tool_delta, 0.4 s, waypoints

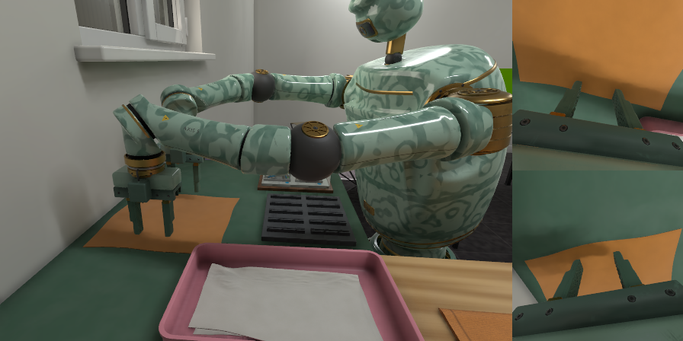R -181 310 715, 0 100 0, 100 0 -9, 50. L -198 310 509, -1 100 0, 100 1 -10, 50. Base. Camera 346, 0 35 94, 100 -1 0

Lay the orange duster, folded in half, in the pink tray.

R500500521 L499501522 B500500500
